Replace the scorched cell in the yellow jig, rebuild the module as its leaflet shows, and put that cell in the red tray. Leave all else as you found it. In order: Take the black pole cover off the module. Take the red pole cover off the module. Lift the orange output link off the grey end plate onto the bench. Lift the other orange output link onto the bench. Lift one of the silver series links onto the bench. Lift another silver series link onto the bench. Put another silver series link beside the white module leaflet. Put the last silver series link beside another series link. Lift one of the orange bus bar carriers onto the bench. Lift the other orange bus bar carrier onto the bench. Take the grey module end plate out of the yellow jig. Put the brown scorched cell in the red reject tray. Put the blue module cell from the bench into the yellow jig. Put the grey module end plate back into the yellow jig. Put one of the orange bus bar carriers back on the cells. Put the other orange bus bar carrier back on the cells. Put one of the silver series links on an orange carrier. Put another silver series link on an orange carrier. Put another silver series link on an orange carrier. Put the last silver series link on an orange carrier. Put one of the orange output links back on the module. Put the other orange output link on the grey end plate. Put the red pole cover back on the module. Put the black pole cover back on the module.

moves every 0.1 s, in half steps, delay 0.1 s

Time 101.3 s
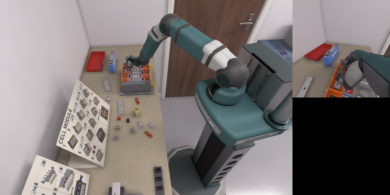C547 R458704511436577500501500600000t518542605i519553607m506543570e526593444

R500488500i500496498m500500497
Rm500500497
Rm500500497
Rt500504498m500500497
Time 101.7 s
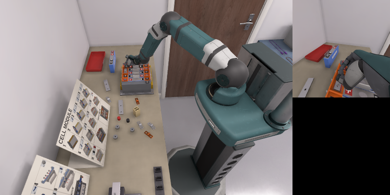C547 R458701511436577500501500600000t518542605i519553607m506543566e526591444

Rm500501498
hold
Rm500501499
hold
R508508499t500501499i500499499m500500502
R516514498t500495501i500504500m500499504
R518518497500502500500t500492501i499507500m500499509
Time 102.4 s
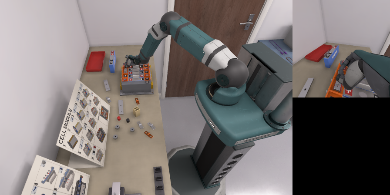C547 R458702511436577500501500600000t518542605i519553607m506545563e526591444

R516518500t500492501i499507500m500499506
R512514500m500500503
R510508501m500500502
R506504499500500500500m500500502
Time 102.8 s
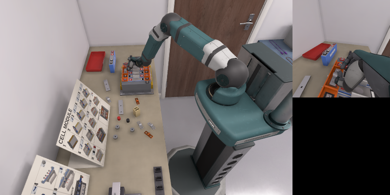C547 R462706511436577501502500600004t518533606i518561607m506543571e527593445

Rm500500502
Rm500500502
hold
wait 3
R488506502
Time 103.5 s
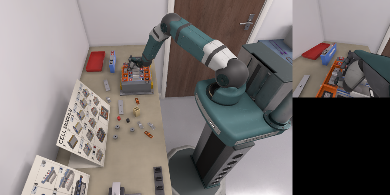C547 R462706511437577501502500600005t518533606i518561607m507543574e527593445

R476514502500498502500
R476520502
R484522500500498500500
R492518501
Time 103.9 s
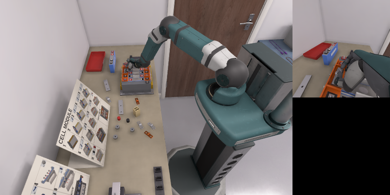C547 R459709511436577501501500600005t518533606i518561607m507543574e525597445

R498512500
R500506500i500500501
Ri500500501
hold
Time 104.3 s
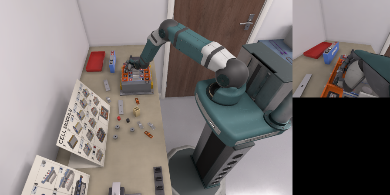C547 R458711512436577501501500600005t518532606i518561607m507543574e525599445

Rt499501500
Rt499500500i500495501
R500502498i500495500
Ri500495500
R498500498i501495500
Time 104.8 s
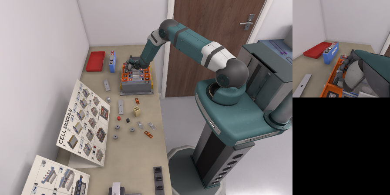C547 R458711512436577501501500600003t517532607i518557608m507543574e525599445

Ri501495500
Rt500502499i500499499
Rt501505498i500498497m500500498
Rt501505498m500500497
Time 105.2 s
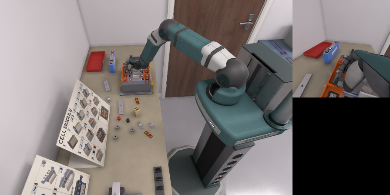C547 R458711511436577500501500600001t517533606i519554608m507543574e525599445

Rt501505498i501495497m500500497
Rm500500497
Rt500504498m500500497
R500492500m500500497
R500484500m500500497
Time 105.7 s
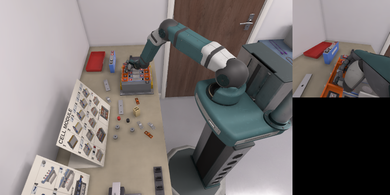C547 R458711511436577500501500600000t518534606i519555608m507543569e525599445

R500476500m500500497
R500470500m500500497
R502472500
R500474500m500501498
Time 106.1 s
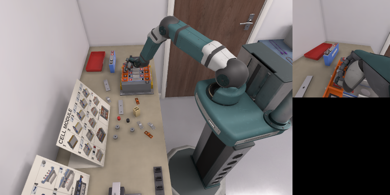C547 R458706511436577500501500600000t518534606i519555608m507543565e525595445

R500482498
R498488498
R500494500
R500498500
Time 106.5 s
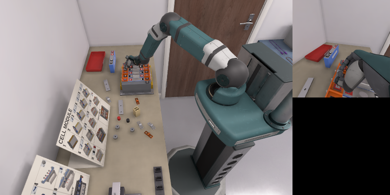C547 R458702511436577500501500600000t518534606i519555608m507544564e526591444

hold
hold
R486494486500496500500
R469488470500492500500
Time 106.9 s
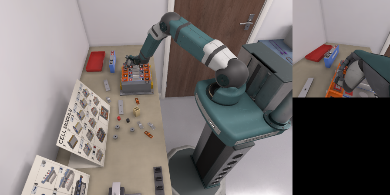C547 R457702511436577500501500600000t518534606i519555608m507544564e526591444

R450490451500488500500
R436498435500486500500
R428506426500484500500
R426512424500482500500
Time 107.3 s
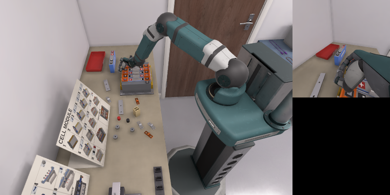C547 R446701500436577495491500600000t518534606i519555608m507544564e521590439

R424516422500482500500
R424520424500482500500
R426526424500484502500
R426530426500484502500
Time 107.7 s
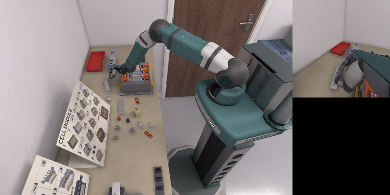C547 R431704483438577487479500598000t518534606i519555608m507544564e514594432

R433548433500486500500
R443566444500488500500
R457582454500490500500
R466588465500492500500
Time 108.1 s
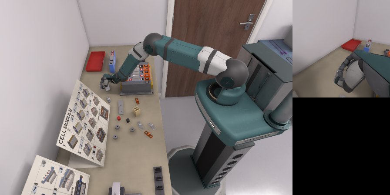C547 R417716470440577480469500595000t518534606i519555608m507544564e507606426

R481580479
R490564489500498502500
R497546496
R500534500
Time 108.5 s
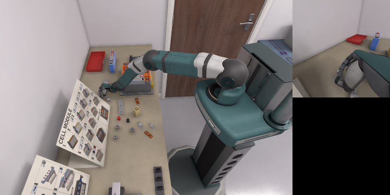C547 R414732465440577478466500594000t518534606i519555608m507544564e506625422

R500522502
R502516502
hold
hold
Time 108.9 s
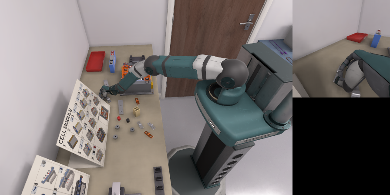C547 R413736466440577479466500594000t518534606i519555608m507544564e508631421

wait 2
Rt500502499i501497498
Rt499500500i500499500
Rt500498500i500502500
Rt500495502i499504500
Rt500492500i499511499m500499503
Rm500500506
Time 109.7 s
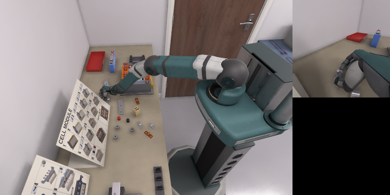C547 R414736466440577479466500594004t518532607i519557608m507544564e508632422

Rt500499499i499506500m500499507
Rm500500506
R498496500m500500504
R500488500m499500503
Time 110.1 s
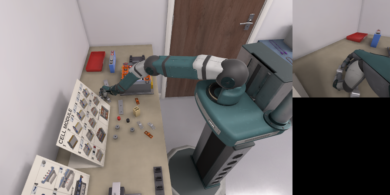C547 R414736466440577479466500594013t518528606i517566608m507543571e508632422

R504482501
R509480505500502500500m500500501
R513482504
R517486504500502500500i500499500
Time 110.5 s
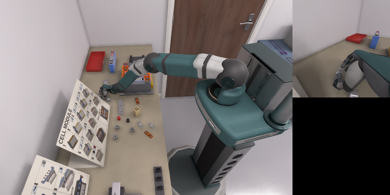C547 R415733466440577479467500594012t518528606i517566608m506543574e507627422

R515490504
R511492504
hold
R502498500
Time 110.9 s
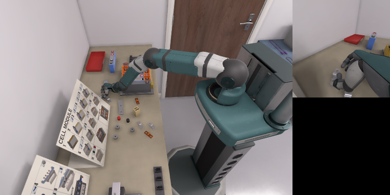C547 R418731467440577480468499595012t518528606i517566608m506543574e507623424

hold
hold
hold
R500486500t499490501i499512500
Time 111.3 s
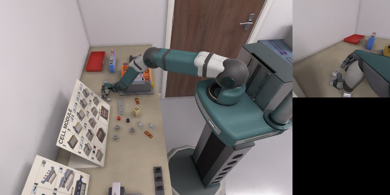C547 R418731467440577480468499595012t518528606i517566608m506543574e507622424

R500470500t497485509i497521513
R500462500t498479516i498528517
R500460500t499479515
R502456502t503484508i501508504
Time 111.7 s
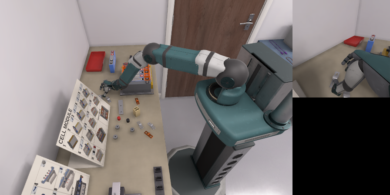C547 R418724467439577480468499595044t516509620i514593624m506543574e506617424

R505452503500502500500t501493502
R505452507t500497500
R508454511500502498500t498499500
R515458516500502498500
